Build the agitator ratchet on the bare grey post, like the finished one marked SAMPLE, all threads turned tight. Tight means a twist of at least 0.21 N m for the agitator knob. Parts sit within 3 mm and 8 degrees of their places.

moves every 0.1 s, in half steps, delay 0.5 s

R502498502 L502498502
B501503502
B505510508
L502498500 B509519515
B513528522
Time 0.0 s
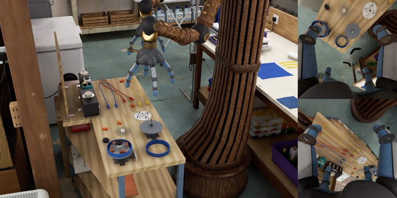C529 R494702766500600500519500402195t500390679i609500679m500609679r391500679e518637868 L498687628500600500481500598195t500610679i610500679m500390679r390500679e566651700

B516536529
B519543535
B522549540
B524554543
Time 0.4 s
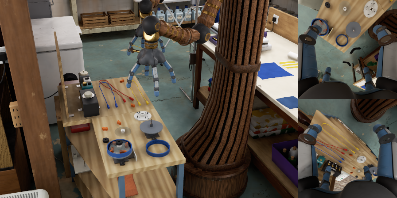C529 R494701762500600499521499402195t500390679i609500679m500609679r391500679e516637865 L500686624500600500479500598195t500610679i610500679m500390679r390500679e566651697

B524556545
B524556545
B524555545
B523554543
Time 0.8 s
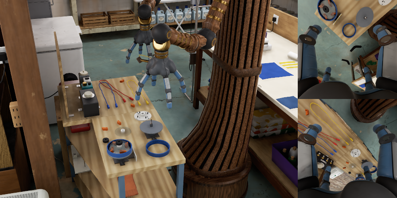C529 R492702731500600500530500405195t500390679i609500679m500609679r391500679e507637839 L512687594500600500470500595195t500610679i610500679m500390679r390500679e571651677

B521550540
B519543535
B517536530
B513529523
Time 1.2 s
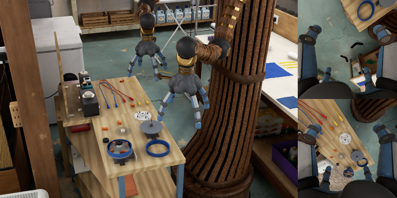C529 R497702688500600500543500410195t500390679i609500679m500609679r391500679e496637798 L536687555500600500457500590195t500610679i610500679m500390679r390500679e582651645

B509520516
B505510509
hold
hold
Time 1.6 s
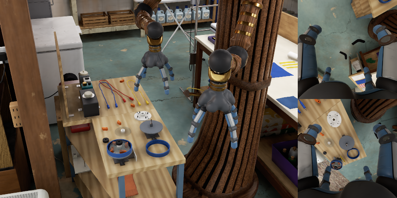C529 R505702651500600501553501415195t500390679i609500679m500609679r391500679e491637759 L560688524500600501447499585195t500610679i610500679m500390679r390500679e595651619

hold
R502500500
hold
hold
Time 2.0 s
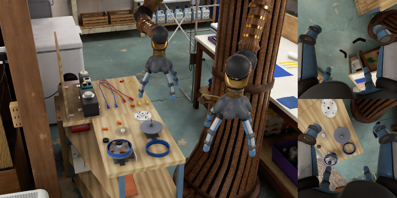C529 R509702639500600501557501418195t500390679i609500679m500609679r391500679e490637743 L569687514500600501443499582195t500610679i610500679m500390679r390500679e602651608

hold
hold
hold
hold
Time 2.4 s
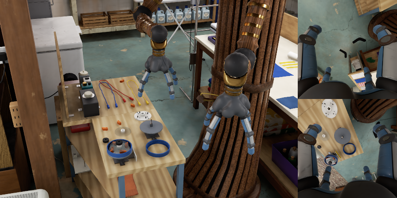C529 R509702640500600500557500418195t500390679i609500679m500609679r391500679e490637743 L568687515500600500443500582195t500610679i610500679m500390679r390500679e602651608

R500506504e498506496 L500504504e496504496
R502518502e498516496 L500516502e496516496
R502528500e498530496 L502528500e496528496
R500538502e500538496 L502538502e496536498
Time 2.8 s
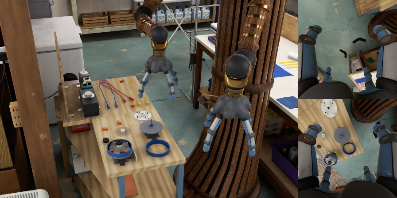C529 R509702639500600500557500418195t500390679i609500679m500609679r391500679e490637742 L569687514500600500443500582195t500610679i610500679m500390679r390500679e602651607

R500548502e502542498 L502548504e498540500
R502548504e500540498 L500546504e498540498
R502544504e500540498 L500542504e498538498
R500538504e500538498 L502536504e496536496
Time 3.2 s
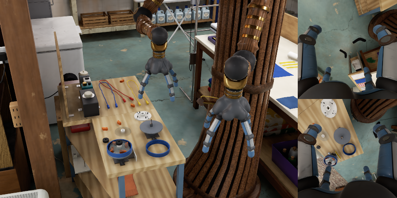C529 R509705640500600500557500418195t500390679i609500679m500609679r391500679e490639742 L569690515500600500443500582195t500610679i610500679m500390679r390500679e602653608

R500536504e498538498 L502536504e496536496
R502538502e498538496 L500536502e496538496
R502538502e498540496 L500538502e496538496
R500538502e498540498 L500538502e496538496
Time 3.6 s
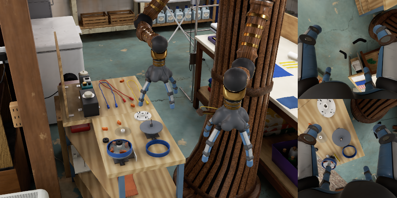C529 R509715640500600500557500418195t500390679i609500679m500609679r391500679e491648742 L569701515500600500443500582195t500610679i610500679m500390679r390500679e602662608

R500538504e498540498 L502536504e496538496
R502538504e498540498 L502536504e496538496
R502540504e500540496 L502538504e498538498
R500538502e498538496 L500536502e496536496
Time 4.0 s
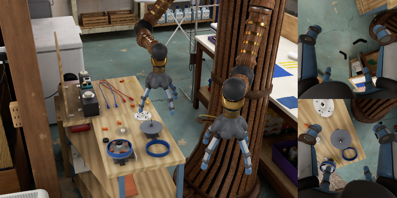C529 R509724640500600500557500418195t500390679i609500679m500609679r391500679e491657742 L569710515500600500443500582195t500610679i610500679m500390679r390500679e602671608

R500536502e498538496 L500536502e496536496
R500532502e496538496 L500532504e496536496
R502522502e496532496 L502520504e495532494
R502510504e496516498 L502506502e495516494
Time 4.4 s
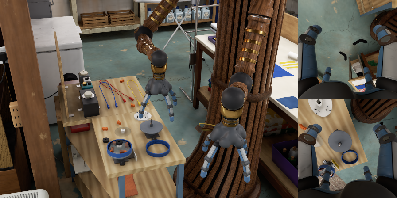C529 R509733640500600500557500418195t500390679i609500679m500609679r391500679e491666742 L569719515500600500443500582195t500610679i610500679m500390679r390500679e602680608

hold
hold
hold
hold
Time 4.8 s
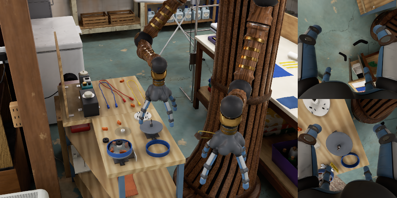C529 R509740640500600500557500418195t500390679i609500679m500609679r391500679e491675742 L569726515500600500443500582195t500610679i610500679m500390679r390500679e602689608

R500488504500502500500t500502500i499500500m500499500r501500500
R497478510500504500500t500507500i493500500m500493500r507500500
R492484519500508500500t500512500i488500500m500488500r512500500
R488496527500512500500t500511500i489500500m500489500r511500500
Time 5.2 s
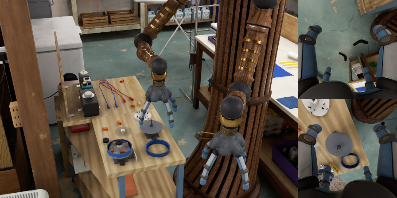C529 R509742640500600500557500418195t500390679i609500679m500609679r391500679e490677742 L569727515500600500443500582195t500610679i610500679m500390679r390500679e602691607

R487502533500512500500t500508500i489500500m500489500r511500500
R487504533500512500500t500505500i489500500m500489500r511500500
R487506533500514500500t500504500i489500500m500489500r511500500
R487506533500514500500t500506500i489500500m500489500r511500500
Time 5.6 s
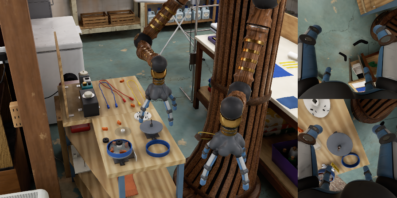C529 R509739641500600500555500417190t500395679i605500679m500605679r395500679e490677743 L569727515500600500443500582195t500610679i610500679m500390679r390500679e602691607

R485506531500514500500t500507500i489500500m500489500r511500500
R485506531502514500500t500508500i489500500m500489500r511500500
R487506533502514500500t500509500i489500500m500489500r511500500
R487506533500514500500t500509500i489500500m500489500r511500500
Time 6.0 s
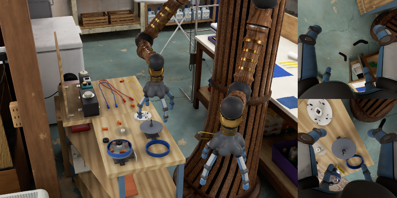C529 R506739648500600500546500411164t500406679i590500679m500590679r410500679e492678750 L569727515500600500443500582195t500610679i610500679m500390679r390500679e602691607

R487506531500512500500t500509500i489500500m500489500r511500500
R487506531500512500500t500509500i488500500m500488500r512500500
R487506531502514500500t500509500i488500500m500488500r512500500
R487506531502514500500t500510500i488500500m500488500r512500500
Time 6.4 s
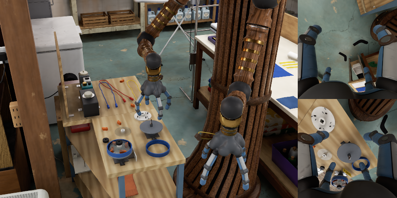C529 R502741654500600500536500407142t500415679i577500679m500577679r423500679e494680757 L569727515500600500443500582195t500610679i610500679m500390679r390500679e602691607

R487506531500514500500t500512500i487500500m500487500r513500500
R487506533500514500500t500512500i487500500m500487500r513500500
R487506533500514500500t500512500i487500500m500487500r513500500
R487506531500514500500t500513500i487500500m500487500r513500500
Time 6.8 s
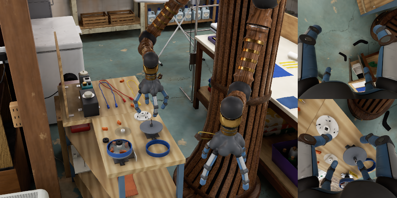C529 R499743661500600500526500404117t500427679i564500679m500564679r436500679e497681764 L569727515500600500443500582195t500610679i610500679m500390679r390500679e602691607

R487506531500514500500t500513499i487500499m500487499r513500499
R487506533502514500500t500513499i492500499m500492499r508500499
R487506531502512500500t500513500i494500500m500494500r506500500
R487506531500512500500t500512500i496500500m500496500r504500500
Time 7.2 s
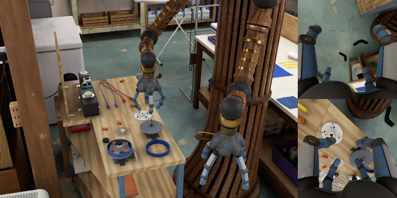C529 R496744668500600500516500401088t500441679i549500679m500549679r451500679e499681771 L569727515500600500443500582195t500610679i610500679m500390679r390500679e602691607

R487510531500514500500t500501500i497500499m500497499r503500499
R488514529500512502500t500506497i486500495m500486495r514500495
R490518525500510502500t500504500i499500500m500499500r501500500
R492524523500510500500t500508498i492500497m500492497r508500497
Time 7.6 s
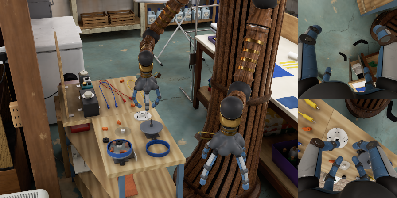C529 R493746674500600500505500400059t500457679i536500679m500536679r464500679e502681777 L569727515500600500443500582195t500610679i610500679m500390679r390500679e602691607

R492536519500508500500t500513495i485500493m500485493r515500493
R495544516502506500500t500498500i503500501m500503501r497500501
R497536508500504500500t500496503i509500504m500509504r491500504
R500522504
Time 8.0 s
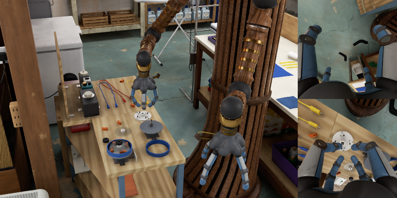C529 R490749681499600500495500400042t500465677i527500677m500527677r473500677e505681783 L569727515500600500443500582195t500610679i610500679m500390679r390500679e602691607

R502510502
hold
hold
R502498500
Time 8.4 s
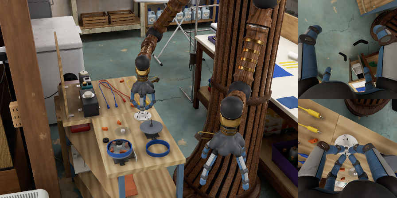C529 R488757684500600500490500401030t500472676i522500675m500522675r478500675e508681786 L569727515500600500443500582195t500610679i610500679m500390679r390500679e602691607

hold
hold
hold
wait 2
R504498502
